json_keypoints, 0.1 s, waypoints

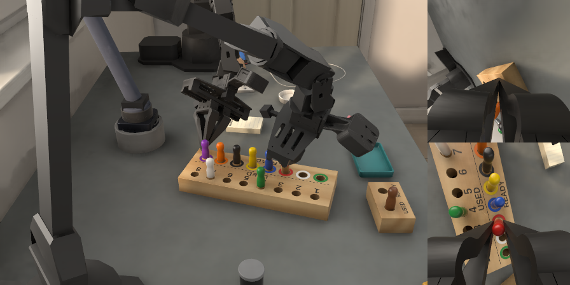R 304 -142 66, -13 33 -93, 38 89 26, 13. L 151 -70 42, -17 -74 -65, 64 42 -64, 0. Camera 294 -779 494, -15 84 -53, 99 14 -5
{"right": {"points": [319.8, -182.1, 177.5, 297.5, -156.6, 61.2, 309.8, -127.6, 69.8]}, "left": {"points": [170.9, 18.6, 120.8, 157.3, -65.8, 36.0, 144.4, -74.2, 48.7]}}

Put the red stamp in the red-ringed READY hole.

{"right": {"points": [318.5, -183.1, 177.8, 299.2, -152.2, 62.9, 307.7, -132.1, 69.1]}, "left": {"points": [171.3, 18.5, 120.6, 157.4, -66.0, 35.9, 144.7, -74.4, 48.8]}}
